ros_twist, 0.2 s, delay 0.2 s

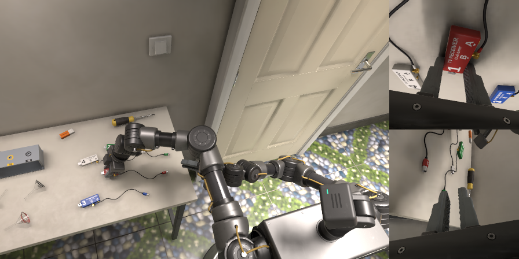R 484 283 79, 60 74 -31, 21 23 95, 14. L 561 590 17, 3 44 -90, -100 8 1, 29. Camera -25 539 1192, 49 -26 -83, -31 -95 11

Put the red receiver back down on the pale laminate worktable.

right_twist: {linear: {x: 0.000, y: 0.000, z: 0.000}, angular: {x: 0.00, y: 0.00, z: 0.00}}
right_gripper: {position: 0.014}
left_twist: {linear: {x: 0.000, y: 0.000, z: 0.000}, angular: {x: 0.00, y: 0.00, z: 0.00}}
left_gripper: {position: 0.046}
